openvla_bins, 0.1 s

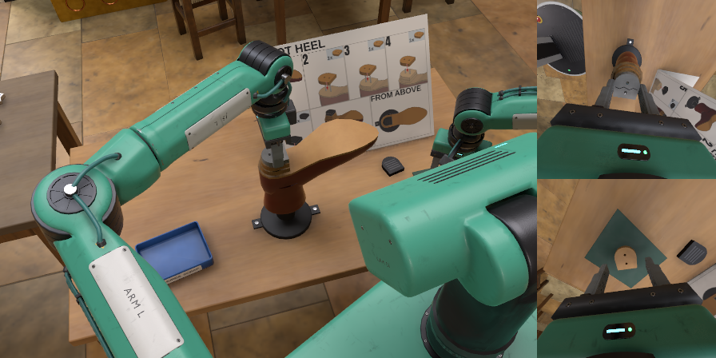R 416 -5 1150, 7 61 79, -89 -31 33, 68. L 12 -54 989, 8 62 78, -23 -75 62, 45. Camera 989, -7 -61 -79

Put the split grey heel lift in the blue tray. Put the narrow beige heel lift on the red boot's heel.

129 132 133 128 128 128 157 128 128 128 128 128 128 80
